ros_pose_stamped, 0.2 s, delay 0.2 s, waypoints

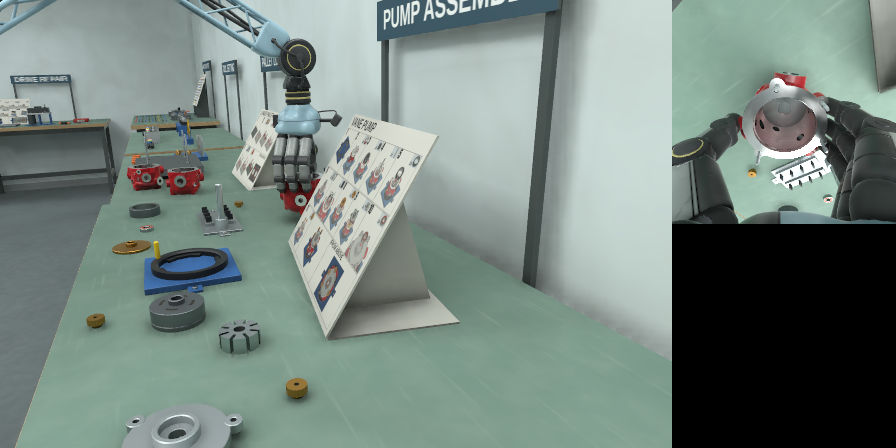R 867 58 104, 1 0 -100, -65 -76 -1, 105, tips 0 -68 175, 30 55 178, 0 60 178, -30 60 178. Base. Camera 438 -1063 338, 40 87 -28, 91 -42 -2
pose: {position: {x: 0.8666, y: 0.0582, z: 0.1044}, orientation: {x: -0.939, y: 0.344, z: -0.004, w: 0.002}}
gripper: {position: 0.1052}
thumb: {thumb_x: 0.0000, thumb_y: -0.0682, thumb_z: 0.1755}
index: {index_x: 0.0303, index_y: 0.0552, index_z: 0.1782}
middle: {middle_x: 0.0000, middle_y: 0.0603, middle_z: 0.1780}
ring: {ring_x: -0.0303, ring_y: 0.0598, ring_z: 0.1782}
base: {forward: 0.0000, left: 0.0000, turn_left: 0.000}

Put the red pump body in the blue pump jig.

pose: {position: {x: 0.8664, y: 0.0590, z: 0.1140}, orientation: {x: -0.941, y: 0.338, z: -0.005, w: 0.003}}
gripper: {position: 0.0901}
thumb: {thumb_x: 0.0000, thumb_y: -0.0359, thumb_z: 0.1739}
index: {index_x: 0.0303, index_y: 0.0380, index_z: 0.1769}
middle: {middle_x: 0.0000, middle_y: 0.0415, middle_z: 0.1771}
ring: {ring_x: -0.0303, ring_y: 0.0434, ring_z: 0.1778}
base: {forward: -0.0006, left: 0.0000, turn_left: 0.000}
